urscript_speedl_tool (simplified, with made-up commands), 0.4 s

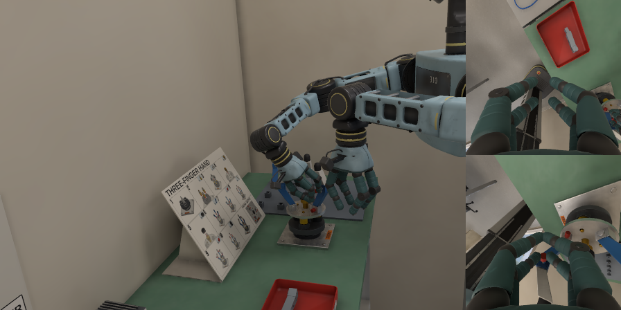R 184 488 1130, 56 83 4, -59 36 73, 0, tips 19 -6 130, 19 5 130, -19 11 131, -19 -11 131. L 217 384 820, 0 100 0, -62 0 78, 17, tips 19 17 131, 19 -16 131, -19 -16 131, -19 16 131. Base. Camera 674, -3 29 96, 100 10 0

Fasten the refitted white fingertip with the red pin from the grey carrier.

right: speedl(in_tool([-0.004, 0.002, 0.002, 0.00, 0.00, 0.00]), a=5)
right: rq_move(255)
right: set_thumb([0.000, 0.000, 0.000])
right: set_index([0.000, 0.000, 0.000])
right: set_middle([0.000, 0.000, 0.000])
right: set_ring([0.000, 0.000, 0.000])
left: speedl(in_tool([0.000, 0.000, 0.000, 0.00, 0.00, 0.00]), a=5)
left: rq_move(217)
left: set_thumb([0.000, 0.000, 0.000])
left: set_index([0.000, 0.000, 0.000])
left: set_middle([0.000, 0.000, 0.000])
left: set_ring([0.000, 0.000, 0.000])
set_base([0.000, 0.000, 0.000])
